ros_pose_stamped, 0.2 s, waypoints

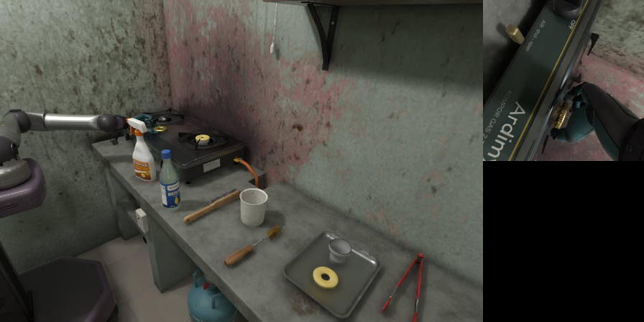R 658 185 136, 83 -47 -31, 50 87 0, 42, tips 15 8 124, 15 88 126, 6 43 74, -10 40 66, -22 39 60. Base. Camera 219 -1069 636, 55 69 -47, 79 -61 3
pose: {position: {x: 0.6584, y: 0.1846, z: 0.1365}, orientation: {x: 0.209, y: 0.781, z: -0.151, w: 0.569}}
gripper: {position: 0.0425}
thumb: {thumb_x: 0.0150, thumb_y: 0.0084, thumb_z: 0.1244}
index: {index_x: 0.0146, index_y: 0.0883, index_z: 0.1257}
middle: {middle_x: 0.0063, middle_y: 0.0435, middle_z: 0.0741}
ring: {ring_x: -0.0099, ring_y: 0.0405, ring_z: 0.0659}
little: {little_x: -0.0216, little_y: 0.0392, little_z: 0.0599}
base: {forward: 0.0000, left: 0.0000, turn_left: 0.000}

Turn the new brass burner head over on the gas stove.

pose: {position: {x: 0.6590, y: 0.1846, z: 0.1369}, orientation: {x: 0.208, y: 0.779, z: -0.153, w: 0.571}}
gripper: {position: 0.0555}
thumb: {thumb_x: 0.0156, thumb_y: -0.0002, thumb_z: 0.1244}
index: {index_x: 0.0155, index_y: 0.0954, index_z: 0.1258}
middle: {middle_x: 0.0063, middle_y: 0.0435, middle_z: 0.0742}
ring: {ring_x: -0.0099, ring_y: 0.0405, ring_z: 0.0655}
little: {little_x: -0.0214, little_y: 0.0393, little_z: 0.0601}
base: {forward: 0.0001, left: -0.0001, turn_left: 0.000}
